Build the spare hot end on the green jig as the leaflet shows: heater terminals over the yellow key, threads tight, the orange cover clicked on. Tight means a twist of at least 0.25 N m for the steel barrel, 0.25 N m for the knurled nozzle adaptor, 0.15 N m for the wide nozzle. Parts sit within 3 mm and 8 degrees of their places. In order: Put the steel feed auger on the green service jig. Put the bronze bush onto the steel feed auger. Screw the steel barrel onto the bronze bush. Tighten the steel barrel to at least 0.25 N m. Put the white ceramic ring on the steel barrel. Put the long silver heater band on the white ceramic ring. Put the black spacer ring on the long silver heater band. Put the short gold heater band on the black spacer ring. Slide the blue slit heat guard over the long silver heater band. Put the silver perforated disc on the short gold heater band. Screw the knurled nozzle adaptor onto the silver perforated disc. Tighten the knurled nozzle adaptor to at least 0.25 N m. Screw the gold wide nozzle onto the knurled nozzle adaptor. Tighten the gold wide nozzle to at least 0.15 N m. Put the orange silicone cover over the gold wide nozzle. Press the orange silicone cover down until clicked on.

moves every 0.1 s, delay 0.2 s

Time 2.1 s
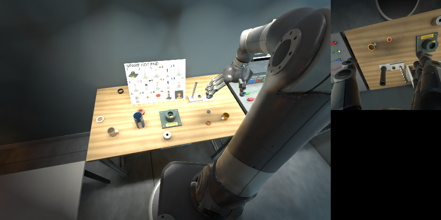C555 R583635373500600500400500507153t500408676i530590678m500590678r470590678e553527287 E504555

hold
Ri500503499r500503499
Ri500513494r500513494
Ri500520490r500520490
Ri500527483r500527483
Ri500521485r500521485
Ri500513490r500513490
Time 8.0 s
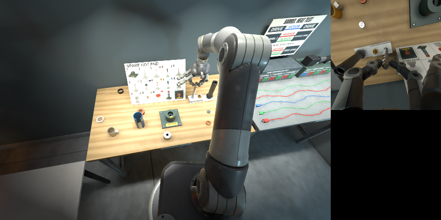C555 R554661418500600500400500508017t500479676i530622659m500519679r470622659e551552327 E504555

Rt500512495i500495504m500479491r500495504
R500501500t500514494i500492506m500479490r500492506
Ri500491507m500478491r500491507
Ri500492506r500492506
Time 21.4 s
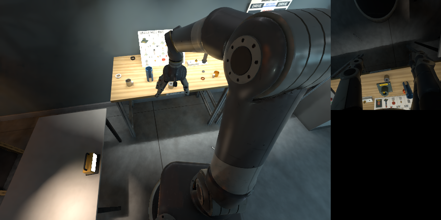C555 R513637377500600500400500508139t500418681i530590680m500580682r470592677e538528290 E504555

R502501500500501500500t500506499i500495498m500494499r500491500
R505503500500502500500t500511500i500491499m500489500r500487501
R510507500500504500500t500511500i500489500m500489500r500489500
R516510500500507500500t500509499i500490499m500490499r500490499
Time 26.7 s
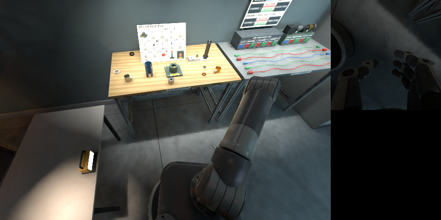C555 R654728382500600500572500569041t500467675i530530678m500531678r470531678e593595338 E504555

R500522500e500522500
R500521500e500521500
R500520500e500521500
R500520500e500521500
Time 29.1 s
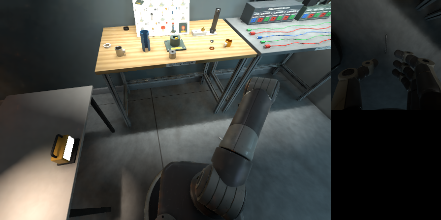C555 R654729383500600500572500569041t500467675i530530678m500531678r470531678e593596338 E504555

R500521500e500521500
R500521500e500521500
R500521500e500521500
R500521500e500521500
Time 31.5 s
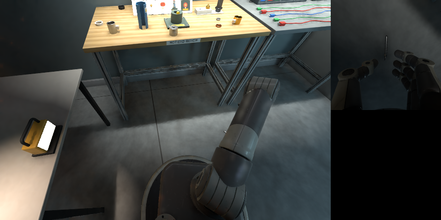C555 R654729382500600500572500569041t500467675i530530678m500531678r470531678e593594338 E504555

R500521501e500522500
R500521500e500522500
R500521499e500521500
R500521500e500521500
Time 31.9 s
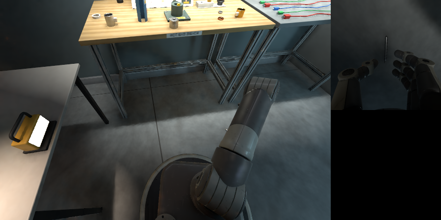C555 R654729383500600500572500569041t500467675i530530678m500531678r470531678e593595338 E504555

R500521500e500522500
R500521500e500521500
R500520500e500521500
R500522500e500522500
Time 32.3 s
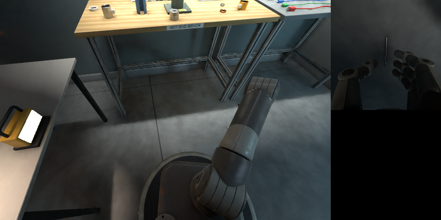C555 R654729382500600500572500569041t500467675i530530678m500531678r470531678e593594338 E504555

R500522500e500522500
R500521500e500521500
R500521500e500521500
R500522500e500522500
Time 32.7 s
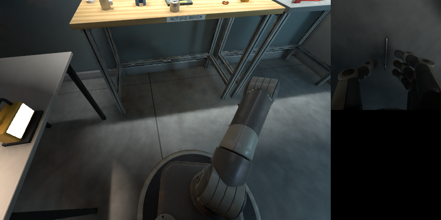C555 R654729382500600500572500569041t500467675i530530678m500531678r470531678e593595338 E504555

R500520500e500521500
R500517500e499518500
R500512500e499514499
R500507500e500508499
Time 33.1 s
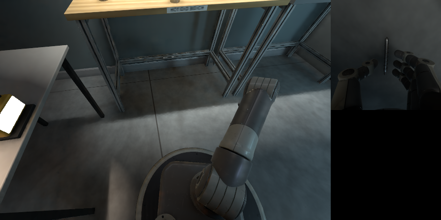C555 R654728382500600500572500569041t500467675i530530678m500531678r470531678e593594338 E504555

Re500504501
hold
hold
hold
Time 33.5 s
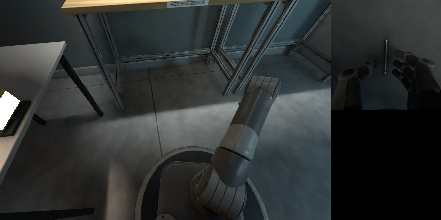C555 R654727383500600500572500569041t500467675i530530678m500531678r470531678e593594338 E504555

R500510500
R501519500
R501526500
R502527500501499500500
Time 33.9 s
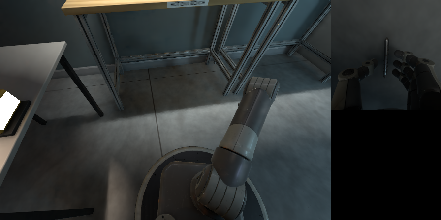C555 R654730382500600500572500569041t500467675i530530678m500531678r470531678e593595338 E504555

R501525500
R500520500
R500517501500500500500
R500515500
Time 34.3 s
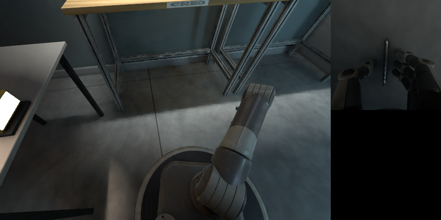C555 R654741383500600500572500570041t500467675i530530678m500531678r470531678e596605338 E504555

R500511500
R500508500
hold
R500503500
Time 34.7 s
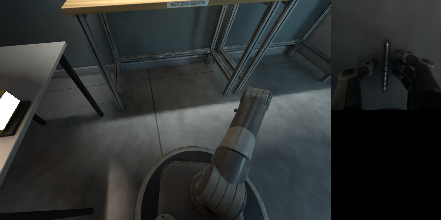C555 R654747383500600500572500570040t500467675i530530678m500530678r470530677e597611339 E504555

Rt500504499i500498500m500499500r500499500
Rt500509498i500496499m500497499r500497499
Rt500514497i500494499m500494499r500494499
Rt500519494i500490498m500490498r500490498
Rt500517494i500488498m500490498r500490498
Rt500514495i500488497m500490498r500491498
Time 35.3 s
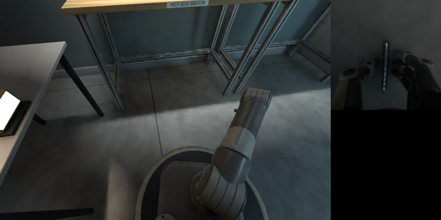C555 R655747383500600500572500570031t500474674i530528677m500528677r470527677e597611339 E504555

Rt500510497i500491498m500491498r500491498
Rt500510497i500491498
Rm500491498r500491498
R499501499t500512496i500491498r500491498
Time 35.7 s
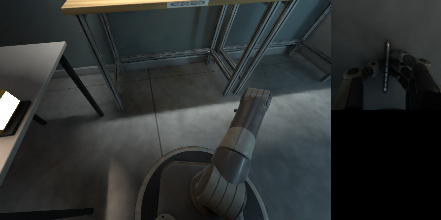C555 R655747383500600500572500570013t500485671i530521676m500521676r470521676e597611338 E504555

R499498499m500491498
R499494499t500513495r500491498
R500491500t500514494i500491497m500490497r500490497
R501489501
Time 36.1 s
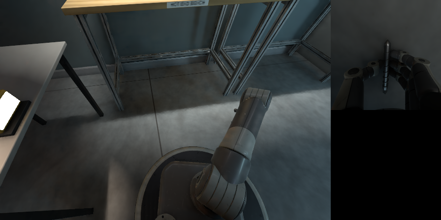C555 R654747383500600500572500570013t500484672i530520677m500520677r470520677e597611338 E504555

R500491499t500506498i500494499m500495499r500494499
R500488500t500502501
R500483501t500503501m500495500
R500484500t500492507i500503504m500501503r500503504
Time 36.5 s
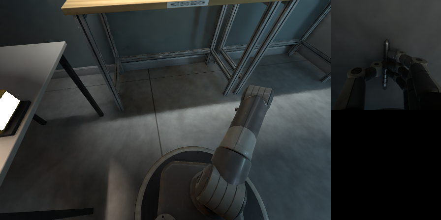C555 R654743382500600500572500570000t500494668i530511674m500513675r470511674e596607338 E504555

R500491500t500493506i500503504m500500502r500503504
Rt500496504i500501502m500498501r500500502
Rt500501502i500496501m500496501r500496501
Rt500497501i500502500m500501500r500502500
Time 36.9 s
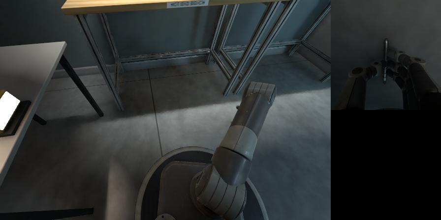C555 R654737383500600500572500570001t500489674i530512678m500514678r470512678e595602338 E504555

R501501499t500487500i500511500m500510500r500512500
R503503497t500483500i500516500m500515500r500516500
R503504496
R503504496500499500500
